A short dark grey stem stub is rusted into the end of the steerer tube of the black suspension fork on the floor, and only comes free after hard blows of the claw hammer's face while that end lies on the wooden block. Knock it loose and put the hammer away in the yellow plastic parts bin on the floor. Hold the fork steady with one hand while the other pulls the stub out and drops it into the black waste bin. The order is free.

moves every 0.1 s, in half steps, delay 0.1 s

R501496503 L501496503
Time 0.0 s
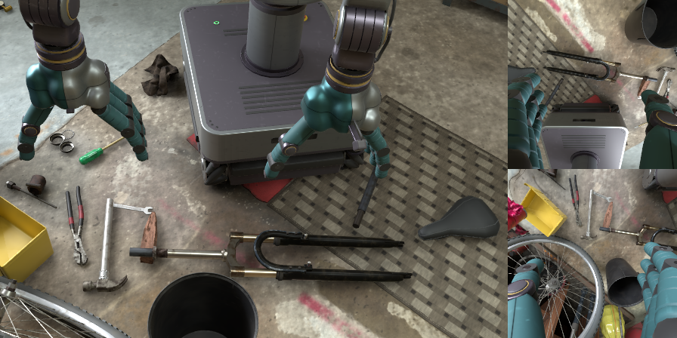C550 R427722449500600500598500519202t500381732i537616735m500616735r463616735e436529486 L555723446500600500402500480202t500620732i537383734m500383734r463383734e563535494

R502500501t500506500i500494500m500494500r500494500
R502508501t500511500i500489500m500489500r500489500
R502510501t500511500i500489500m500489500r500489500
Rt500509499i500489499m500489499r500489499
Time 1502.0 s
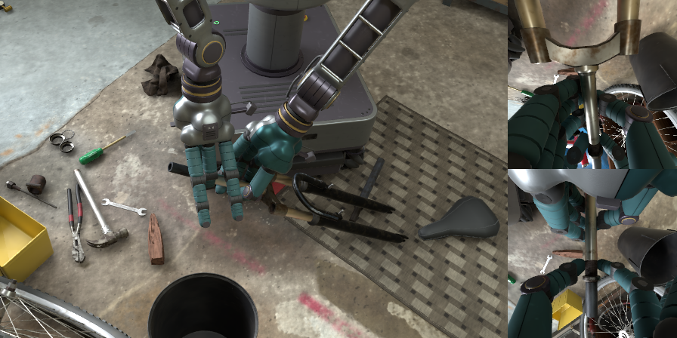C550 R489757460502599485529485405019t500473732i537662708m500520734r463663708e454564475 L508776465451585482518490402000t500510731i537495734m500487735r463499732e596600497

Ri500490508r500490508
Ri500490507r500490507 L502488501500502496500
Rt500518493i500489507m500473488r500490507
Ri500489507r500489507
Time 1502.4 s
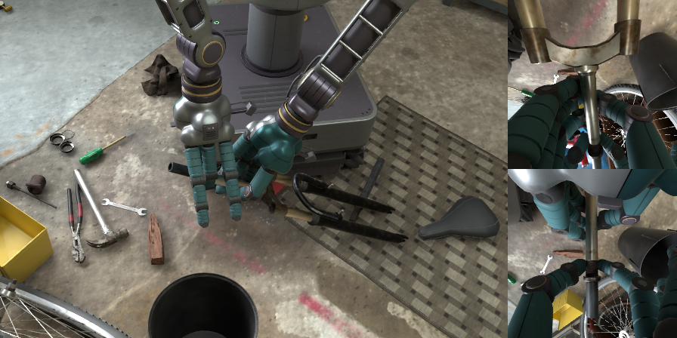C550 R489757460502599485529485405017t500475731i537649719m500520734r463650718e454564475 L508776465451586482517490402000t500510731i537495735m500487735r463499732e596600497

Ri500489507r500489507
Ri500489506r500489506
Ri500489506r500489506
Ri500491504r500491505
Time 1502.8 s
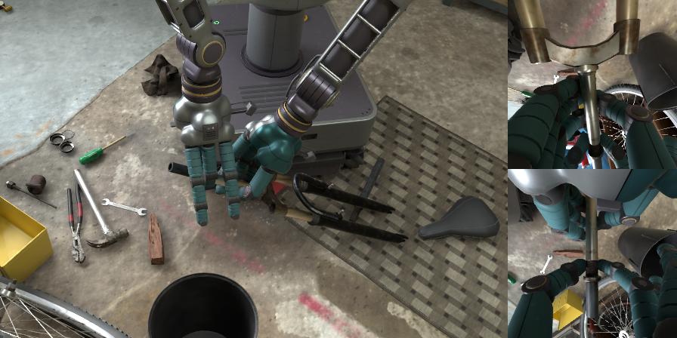C550 R489757460502599485529485405017t500475731i537636727m500520734r463637726e454564475 L508776465452586482517489402000t500510731i537495735m500487735r463500732e595599496

R501492503i500492504r500492504
hold
hold
Rr500497501
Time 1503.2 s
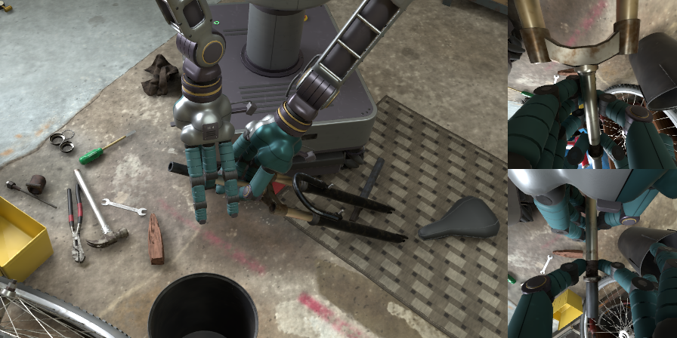C550 R489757460502599485529485405017t500475731i537625732m500520734r463627731e454564475 L508775465452586482517489402000t500510731i537495735m500487735r463500732e595599496

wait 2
R499494502500502500500 L502488501501504498500
R499494502500504500500 L500490500501506498500
R495494502500506500500 L497490497501508498500
R490494503498506499500 L495488496501508498500i500511495
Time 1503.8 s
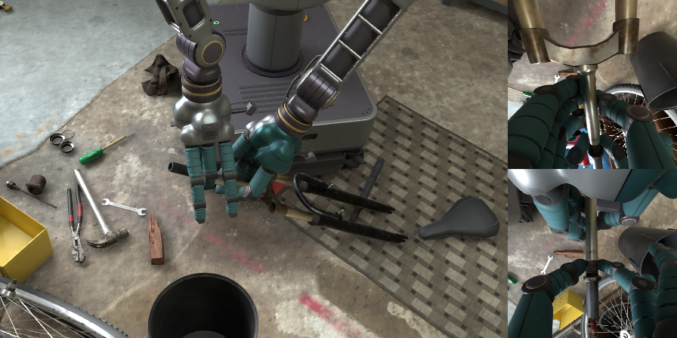C550 R489757460502599485527485405017t500475731i537624732m500520734r463624732e454564475 L508775465452586483516490402000t500510731i537494735m500487735r463500732e596600497

R487492501498508499500 L490488494499508497500r500502499
R484494502500508500500 L488490493499508497500
R481494503500508500500 L486490492499508497500i500512495
R481494503500508500500 L486490492501508498500
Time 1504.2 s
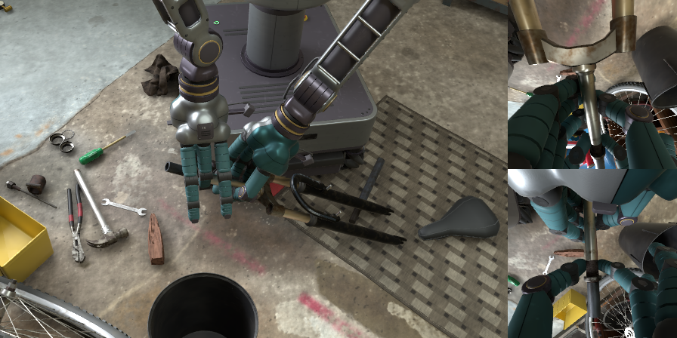C550 R487757460501599485522485404017t500475731i537624732m500520734r463624732e451564476 L506775464451586486511490401000t500509731i537494735m500487735r463501731e597601497

R480492502500508500500 L484488491500510500500r500501500
R480492502500508500500 L485490489498510499500
R480492502500508500500 L485490489498510499500i500513494
R480494502500508500500 L485490489499508497500
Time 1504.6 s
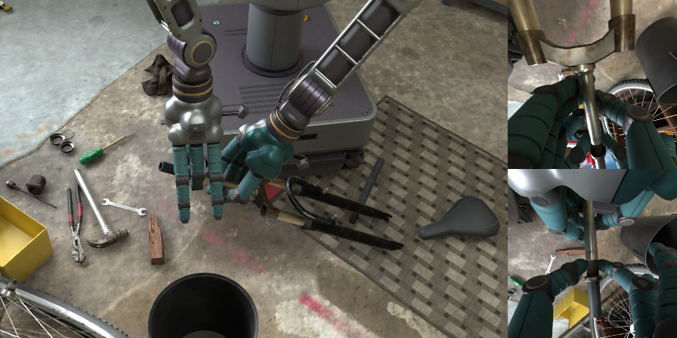C550 R483757460501599485518485403016t500476731i537624732m500520734r463624732e449564477 L502775463450586489506490401000t500509730i537493735m500487735r463501731e598605499

R484492502500506500500 L489490491499508497500
R486492503499506502500 L492488493498508499500
L498488495
R497494503
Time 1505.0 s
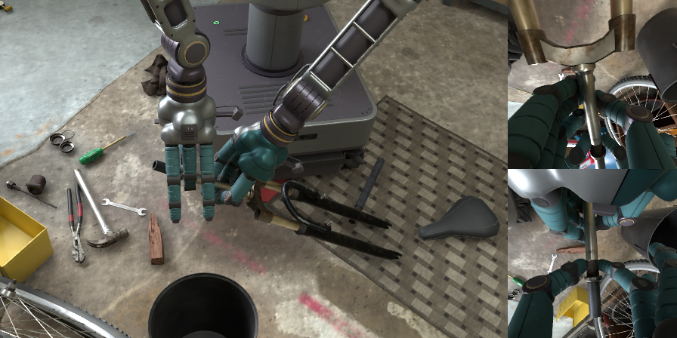C550 R480757460500599485513485402016t500476731i537624732m500520734r463624732e447564478 L499775462450586491501490401000t500509730i537493735m500487735r463501732e598608500

L503490497
hold
hold
R498492504500502500500 L503490497499504497500
R498492504500504500500 L504490495499506497500
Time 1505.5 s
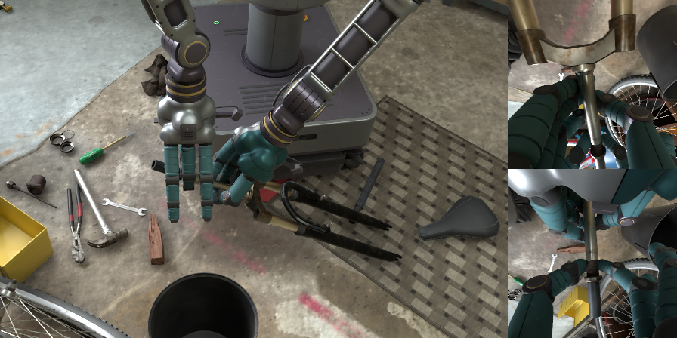C550 R479757460500599485513485402016t500476731i537624732m500520734r463624732e447564478 L499775462450586491501490401000t500509730i537494735m500487735r463501732e598608500

R498492504500506500500 L504488495501508498500
R498492506500508500500 L503490493501508498500
R496492505500508500500e490506504 L501490492499508497500i500514494
R495494507500508500500t500516494m500471487e490506504 L501490492498508499500
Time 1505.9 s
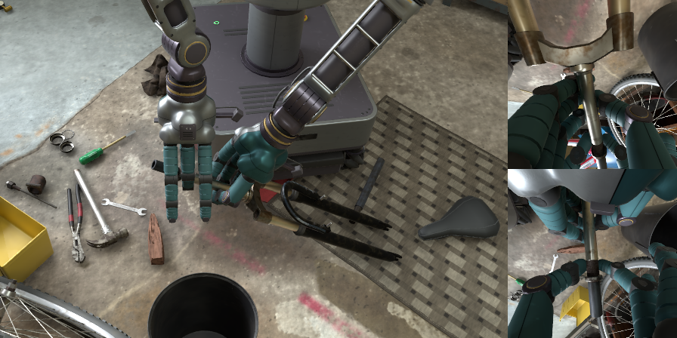C550 R479757460499599485509485402016t500476731i537624732m500521734r463624732e447564478 L499775461450586493498491400000t500509730i537492735m500487735r463501732e600611501

L503490493498508499500i500514495r500502499
R499492508500504500500 L505490493
hold
R498492504500500500500 Li500513494r500502499
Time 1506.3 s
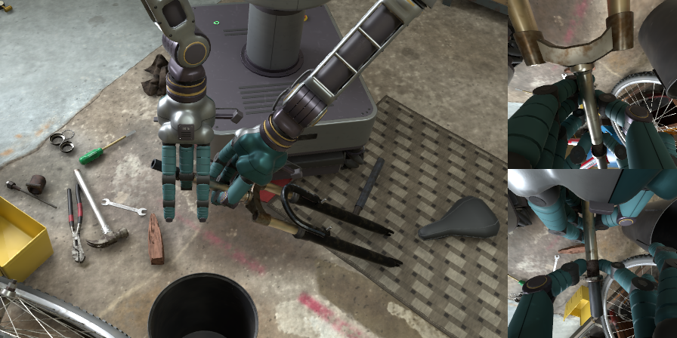C550 R479757460499599485506485401016t500476731i537624732m500521734r463624732e445565479 L498775461449586494494490401000t500509730i537493735m500487735r463501731e602613502

R498494504500496500500 L505490498499500497500
L504490500499498497500
hold
hold
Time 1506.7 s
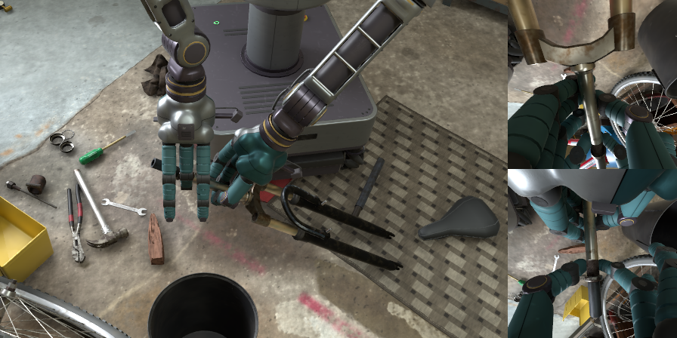C550 R479757460499599485507485401016t500476731i537624732m500521734r463624732e445565479 L498775461449586493495490401000t500509730i537494735m500487735r463501731e601612502

R501490503
R501488503
R503486503
R503486503
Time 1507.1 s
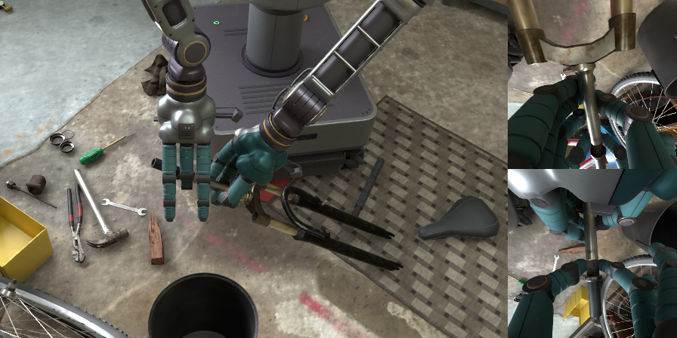C550 R479756460499599485507485401016t500476731i537624732m500521734r463624732e445564478 L498775461449586493496489401000t500509730i537494735m500487735r463502731e601611502

R503484503
R505484504
hold
hold
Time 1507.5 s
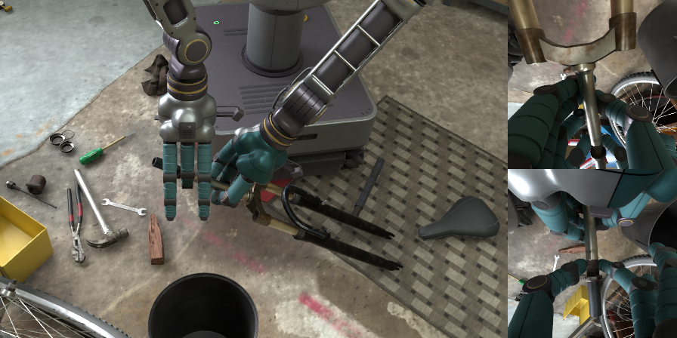C550 R480755460499599485507485401016t500476731i537624732m500521734r463624732e446563478 L498775461450586493496490401000t500509730i537495734m500487735r463503731e601610501

Lm500515495
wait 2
L504488502
hold
L502490501
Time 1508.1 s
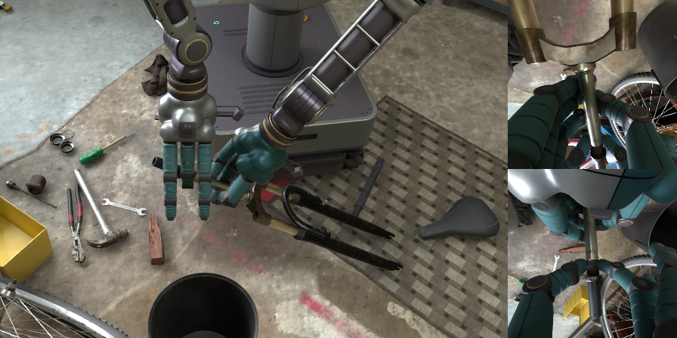C550 R480755460499599485507485401016t500476731i537624732m500520734r463624732e446563478 L498774461450586493496490401000t500509730i537496734m500486736r463503731e600610501

hold
L502488501
hold
hold
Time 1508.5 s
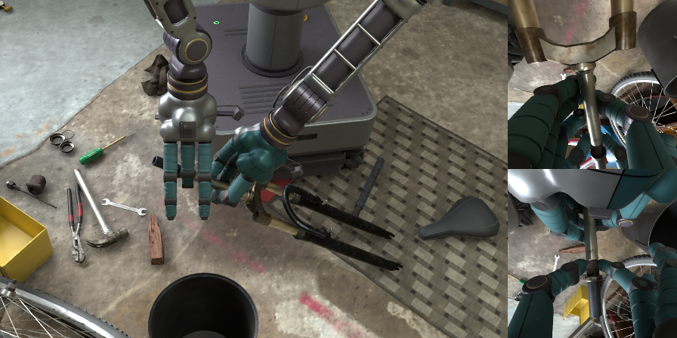C550 R480755460499599485507485401016t500476731i537624732m500520734r463624732e446563478 L498774461450586493495490401000t500509730i537495734m500486736r463503731e601610501

Lm500514495
Lt500487493
L504488502m500513495
Lt500488492
L502488501m500512495
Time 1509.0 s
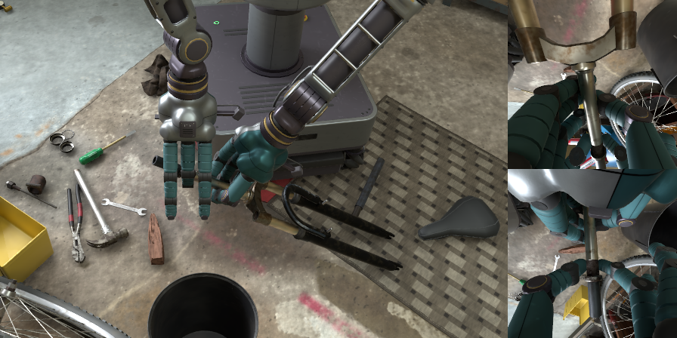C550 R480755460499599485507485401016t500476731i537624732m500520734r463624732e446563478 L499774461449586493495489401000t500509730i537495734m500486736r463503731e601610501

Lt500488492
L500496500500500500500t500490493i500509496m500509496
Lt500498497i500504498m500501499
Lt500505500i500499500m500495501
Lt500505500m500494501r500499500
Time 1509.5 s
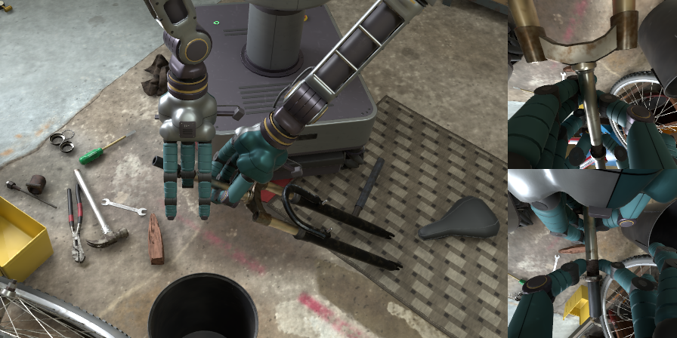C550 R480755460499599485507485401016t500476731i537624732m500521734r463624732e446563478 L498774461449585493496490401000t500510729i537496733m500487735r463503731e602611502

Lt500505500i500499500m500494501r500498500
Li500499500r500497500
Lt500504501i500497499m500497500r500495500
Lt500510502i500486500m500494500r500483502
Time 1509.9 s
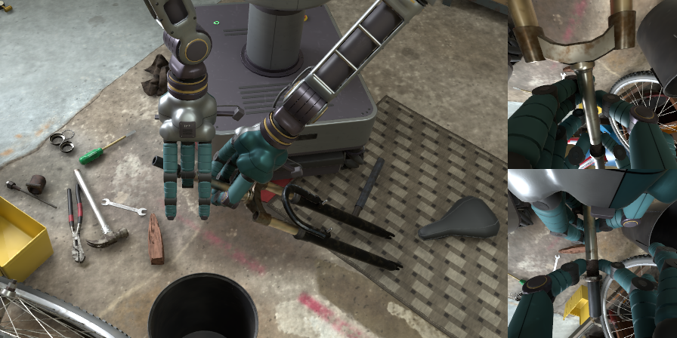C550 R480755460499599485507485401016t500476731i537624732m500520734r463624732e446563478 L498774461449586493496489401006t500515729i537492735m500481736r463501731e601611502

Lt500515502i500483499m500490499r500480502
Lt500519502i500476499m500486499r500481502
Lt500520501i500480500m500484499r500480502
Lt500519501i500482501m500484500r500479502
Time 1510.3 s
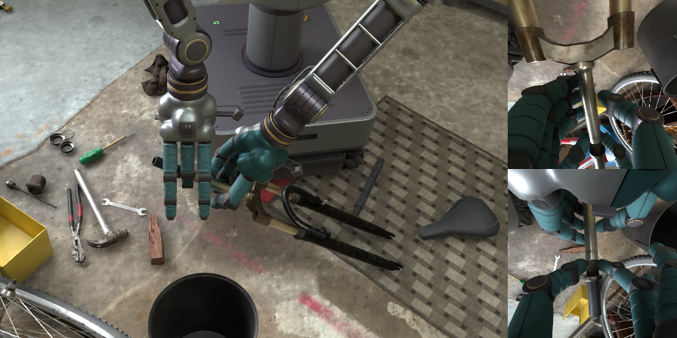C550 R480755460499599485507486401016t500476731i537624732m500520734r463624732e446563478 L498774461449586493496490401028t500528731i537476734m500472735r463482733e601610501

Lt500512501i500490501m500491500r500481502
Lt500505501r500488501
Lt500501500
hold
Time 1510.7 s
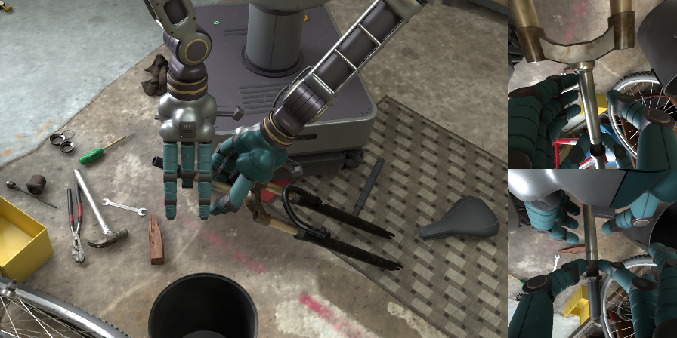C550 R480755460499599485507486401016t500476731i537624732m500520734r463624732e446563478 L498774461449586493495490401059t500545732i537459735m500458735r463460735e601610501

hold
L509488499
R499492502 L518478499
R490510503498498499500 L529460499
R480532502498496499500 L534446505
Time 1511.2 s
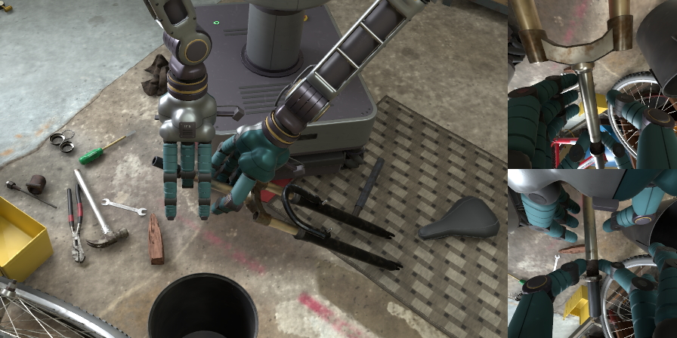C550 R480755460499599485507486401016t500476731i537624732m500520734r463624732e446563478 L500772461449586493496489401059t500545732i537459735m500458735r463459735e602608501

R470550505 L541438510
R467554502496496500500 L545436516
R468552504 L548438524
R469552507494500500500e463572526 L551440529
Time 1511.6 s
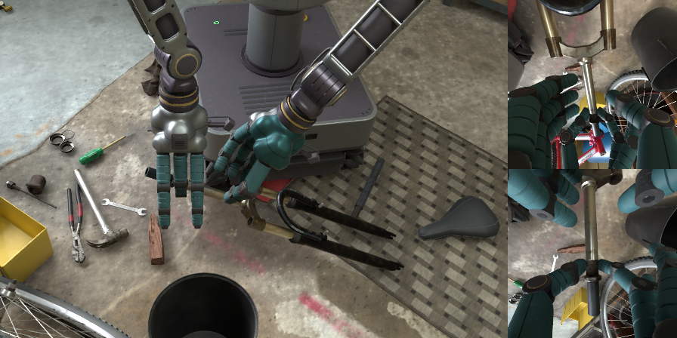C550 R474766460500599485509485401016t500476731i537624732m500520734r463624732e443573480 L508761462449586492496488401059t500545732i537459735m500458735r463459735e608593497

R474556506e464576529 L554444533503502499500
R472560510496502500500e467584532 L556448532502502494500
R477562508496502500500e476582531 L556450532503502493500
R479560509494502500500e483578530 L556450532504502491500
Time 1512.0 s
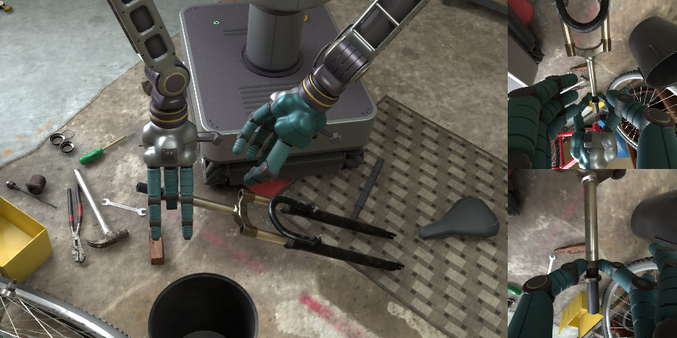C550 R469780461500599484508484402016t500476731i537624732m500520734r463624732e438587484 L519750468451587491496488401059t500545732i537459735m500458735r463459735e613577494

R481562510494502500500e487580531 L561452531505502489500
R481562510495502502500e488578534 L561452529503502488500
R483562510495504502500e495582534 L561452529503502486500
R485562509e498580536 L559454531503502486500
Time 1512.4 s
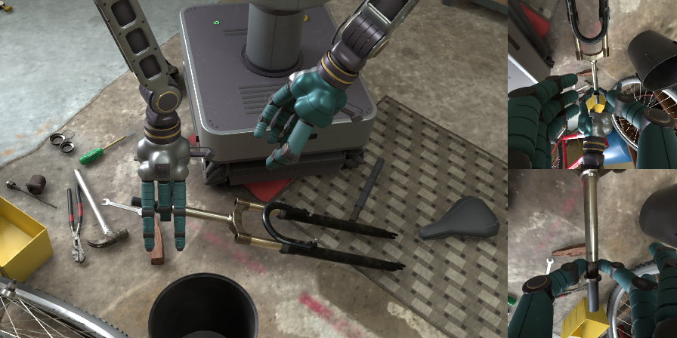C550 R464796463500599483506483402016t500476731i537624732m500520734r463624732e437602490 L532741473457590492496489401059t500545732i537458735m500458735r463459735e609559493

R487564510495502502500e505580536 L557454530503502486500
R486564507495504502500e508580538 L557456530503502488500
R490564509e512580539 L554458526505502489500
R490562509493504501500e516580539 L549462522504500491500
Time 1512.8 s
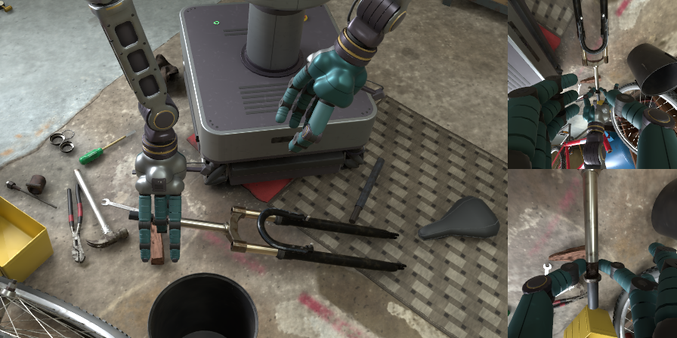C550 R461811464499598482504482402016t500476731i537624732m500520734r463624732e439618496 L544732479464593492495490401059t500545732i537458735m500458735r463459735e604543493

R493558508e523574538 L542468519504500491500
R493552508495502502500e524568536 L536474519501500492500
R494536504e523554529 L529478514500502494500
R497522503497502503500e518542520 L521482513502502494500
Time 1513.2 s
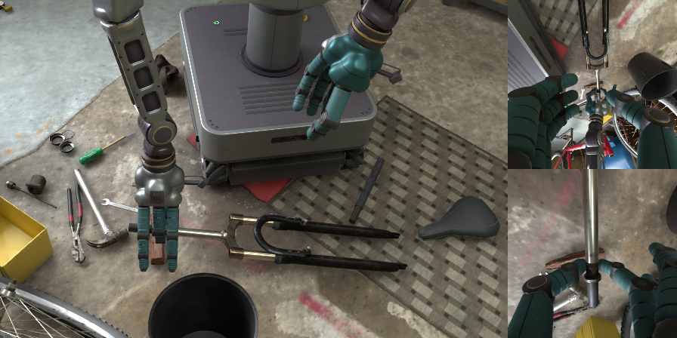C550 R460826465500598481502481402016t500476731i537624732m500520734r463624732e445632503 L553725483470595493495491401059t500545732i537458735m500458735r463459735e602533495

R498506499e508524512 L514488508
Re500512504
hold
hold
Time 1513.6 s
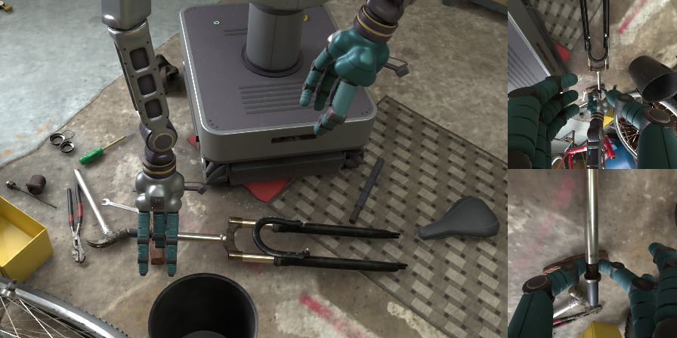C550 R459831465499598480502480402016t500476731i537624732m500520734r463624732e448637506 L556723484472596494494492401059t500545732i537458735m500458735r463459735e602530495

hold
hold
R501498509506502500500
R501504509511502500500
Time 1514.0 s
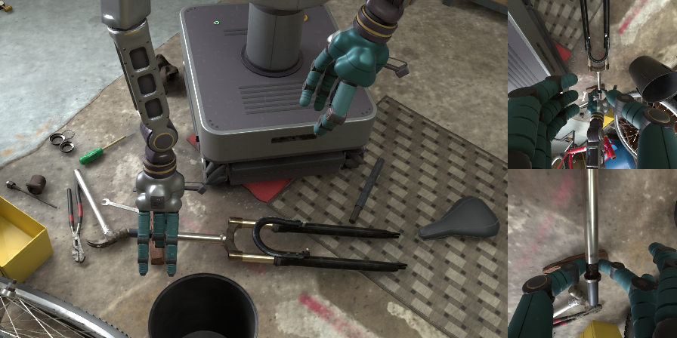C550 R459831465499598480501480402016t500476731i537624732m500520734r463624732e448637506 L556723484472596494493492401059t500545732i537458735m500458735r463459735e602530495

R503506503
R503504499t500518492m500472487 L501496503
R502502501
R502500501 L501496503
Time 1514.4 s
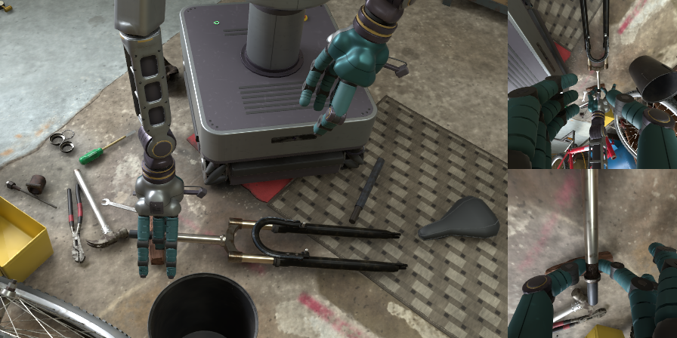C550 R460834466499599485500485401016t500476731i537624732m500520734r463624732e457639504 L556723484472596494493492401059t500545732i537458735m500458735r463459735e602530495

hold
hold
hold
hold
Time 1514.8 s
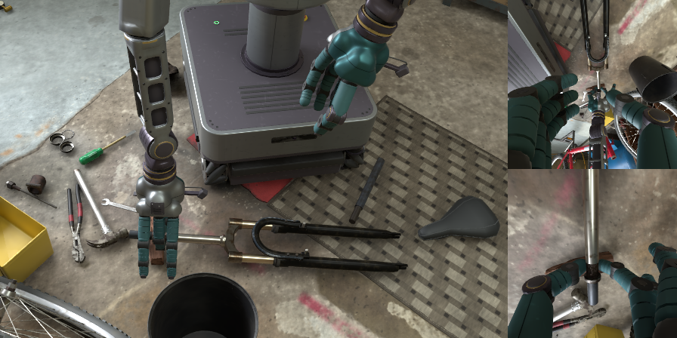C550 R460834466499599485501485401016t500476731i537624732m500520734r463624732e460639504 L556723484472596494494492401059t500545732i537458735m500458735r463459735e601530495

R502496501
R499488502500500500500
hold
hold
hold
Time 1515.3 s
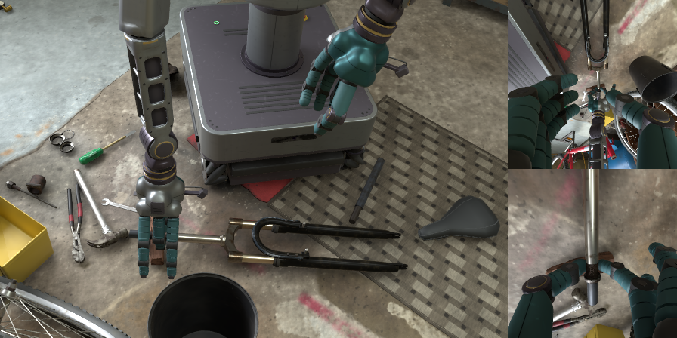C550 R460834466499599485501485401016t500476731i537624732m500520734r463624732e460639503 L556723484472596494493492401059t500545732i537458735m500458735r463459735e601530495

hold
R501494498t500514495m500478490
Rt500505498m500491497
Rt500499500m500501500
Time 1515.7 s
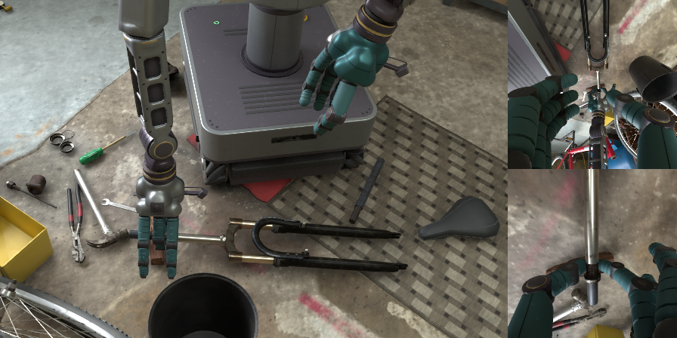C550 R460835466499599485500485401016t500476731i537624732m500520734r463624732e460640504 L556723484472596494493492401059t500545732i537458735m500458735r463459735e601530495

R501492503
R502496501t500502499m500499499
R502496501499500502500t500503499m500499499
R504494502t500500499m500502500
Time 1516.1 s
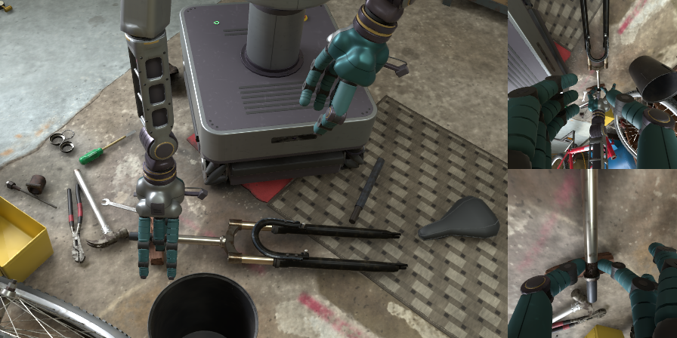C550 R460835466499599485501485401022t500472732i537624732m500522735r463624732e461640504 L556723484472596494493492401059t500545732i537458735m500458735r463459735e601530495

Rt500492499i500516491m500511500r500517492
Rt500490499i500522488m500513499r500522488
Rt500489499i500522487m500509499r500522487
Rt500496500i500521486m500503500r500520486
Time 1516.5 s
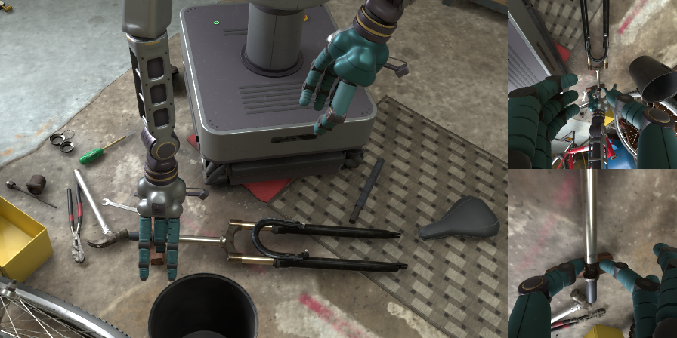C550 R460835466498599484501484401035t500467731i537636726m500530735r463637726e461640504 L556723484472596494493492401059t500545732i537458735m500458735r463459735e601530495

Rt500501501i500518487r500519486
Ri500514489r500515489
Ri500508493m500499500r500508493
R498496504r500503497
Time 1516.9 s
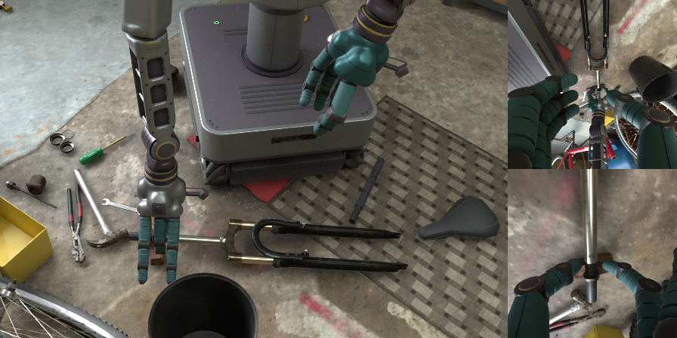C550 R460835466498599485501485401042t500463732i537660710m500533734r463661710e461640504 L556723484472596494493492401059t500545732i537458735m500458735r463459735e601530495

Rt500501500i500503498r500502498
Rr500506494
Rr500506494
hold
